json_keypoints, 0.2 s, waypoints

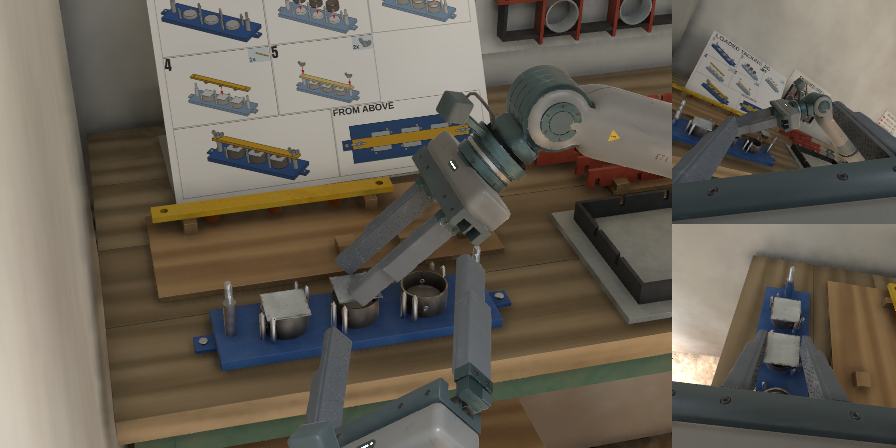R 639 83 62, 30 70 -65, 92 -40 0, 45. L 436 194 190, 72 -67 14, -58 -50 64, 128. Base. Camera -111 658 740, 68 -49 -54, -60 -80 -1
{"right": {"points": [602.8, -0.2, 140.5, 608.9, 96.4, 62.5, 668.8, 70.4, 62.3]}, "left": {"points": [348.9, 274.8, 173.2, 392.7, 157.1, 237.4, 479.1, 230.5, 142.2]}, "base": [0.0, 0.0, 0.000]}

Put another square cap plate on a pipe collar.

{"right": {"points": [602.7, -0.4, 133.9, 610.6, 95.5, 55.9, 667.0, 71.1, 55.8]}, "left": {"points": [348.8, 274.9, 173.2, 392.6, 157.3, 237.4, 479.0, 230.6, 142.3]}, "base": [0.1, 0.0, 0.000]}
